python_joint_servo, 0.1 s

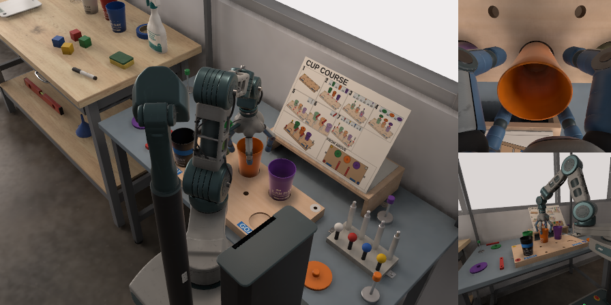R joints 44 18 9 120 4 49 -21, 318 -416 107, -2 -5 -100, 71 -70 2, 102, tips 0 -61 158, 61 0 158, 0 61 158, -61 0 158. Torso joints 594. Base. Camera -557 462 1226, 55 -49 -68, -67 -74 0
arm.servo_j([0.776, 0.308, 0.155, 2.097, 0.070, 0.855, -0.359])
arm.gripper.move(0.102)
arm.move_thumb(0.000, -0.061, 0.158)
arm.move_index(0.061, 0.000, 0.158)
arm.move_middle(0.000, 0.061, 0.158)
arm.move_ring(-0.061, 0.000, 0.158)
torso.move(0.594)
base.move(0.000, 0.000, 0.000)

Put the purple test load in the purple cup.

arm.servo_j([0.776, 0.308, 0.143, 2.089, 0.071, 0.874, -0.360])
arm.move_index(0.060, 0.000, 0.158)
arm.move_ring(-0.062, 0.000, 0.157)
